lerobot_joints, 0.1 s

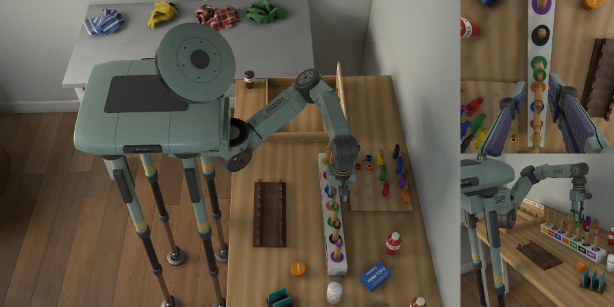R joints -35 113 69 112 61 99 5, 582 -186 194, 0 0 -100, -100 -3 0, 33. Torso joints 616. Base. Camera 363 -1213 1680, -8 63 -77, 100 3 -7
{"j1.pos": -35.3, "j2.pos": 113.0, "j3.pos": 69.0, "j4.pos": 112.3, "j5.pos": 60.7, "j6.pos": 98.8, "j7.pos": 4.9, "grip.pos": 27, "t1.pos": 615.6, "forward.pos": 0.0, "left.pos": 0.0, "turn_left.pos": 0.0}

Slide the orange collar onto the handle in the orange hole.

{"j1.pos": -40.6, "j2.pos": 113.1, "j3.pos": 68.6, "j4.pos": 110.4, "j5.pos": 60.7, "j6.pos": 100.0, "j7.pos": 3.6, "grip.pos": 27, "t1.pos": 615.5, "forward.pos": -0.2, "left.pos": 0.2, "turn_left.pos": 0.0}
